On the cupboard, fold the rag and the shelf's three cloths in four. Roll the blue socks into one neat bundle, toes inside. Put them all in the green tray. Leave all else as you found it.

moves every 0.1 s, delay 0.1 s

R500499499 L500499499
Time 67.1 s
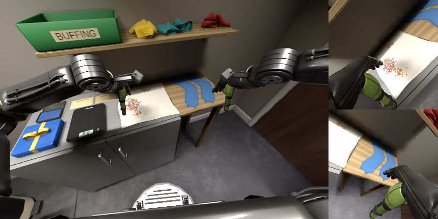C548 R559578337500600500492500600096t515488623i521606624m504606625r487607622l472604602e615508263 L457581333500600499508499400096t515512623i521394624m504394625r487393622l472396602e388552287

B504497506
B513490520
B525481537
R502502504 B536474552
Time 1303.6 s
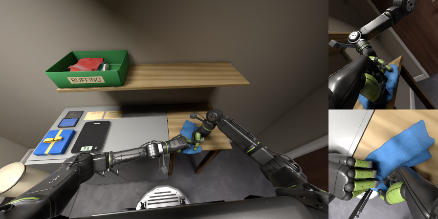C548 R545654315476556421484578560000t517538623i516560626m507545563r490542557l478541552e602607274 L536655316565573521431569478000t521456580i517453624m506457574r490460566l478462560e422612278

R500496499t498491501i499504499m500499506l501498506 Li500499500
R499496498t498492501i499504499r500499505 Li500501500
Rt499496500m500500502
Rt500499500m500500502l500500501
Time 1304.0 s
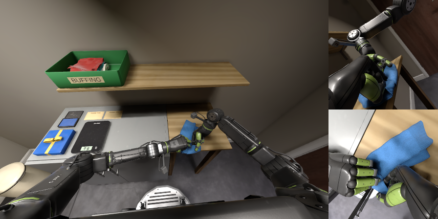C548 R545652315476556421484578561009t515530624i515564625m507543571r490540565l479539558e603607274 L536656316565573521430568478000t521456580i517451625m506457574r490460566l478462560e422612278

Rm500500502l500500501
Rm500500502
Li500502499
R499498500t500502500
R500498502t501506499i501495499m500500499r500500499l500500499
R500498504501500500500t500499500i500499500m500500501r500500501l501500500 Li500504499
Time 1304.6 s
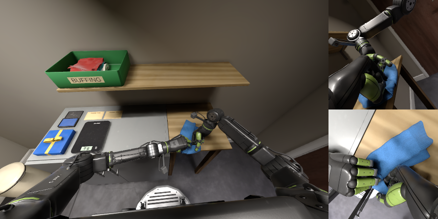C548 R545652315476556421484578560009t515530624i515566625m507543574r490540566l479539559e603607274 L536656316565573521430568478000t521456580i517451625m506457574r490460566l478462560e422612278

R501497507r500500501l500500501
R502496509502500500500i500502501l500500501 Li500503499
R502496509503500500500t500498500
R502496509503500500500t500498500i500501500 L499501499
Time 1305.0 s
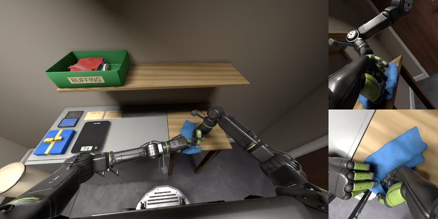C548 R546651318475558422484577562011t515529624i515566626m507543574r490540566l479539560e602606275 L536656316565573521430568478000t521456580i517452624m506457574r490460566l478462560e422612278

R502496508503500500500t500499500 Li500502499
R501495505504500500500t500498500i500501500
R501495501505501500500 Li500501499
R500495498506502499500i500502500 Li500502499
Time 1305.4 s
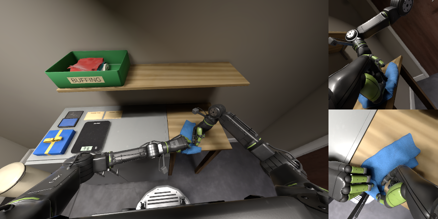C548 R546650322475562426484573566013t515527624i515567626m507543575r490540566l479539560e602605276 L536656316565573521431568478000t521456580i517453624m506457574r490460566l478462560e422612278

R499494496508504499500
R499492495510506499500t501498500i500502500
R500493494512507499500
R500493494513507499500t500498500i500502500
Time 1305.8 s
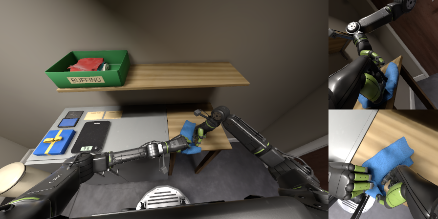C548 R546648321471572437490564577016t515525624i515569625m507543575r490540566l479539560e606605271 L536655316565573521431568478000t521456580i517454624m506457574r490460566l478462560e422612278

R500493493514508499500 Li500501500
R499493493515508498500t500498500i500502500
R499493492515507498500 Li500499500
R499494492515506499500t500498500i500502500
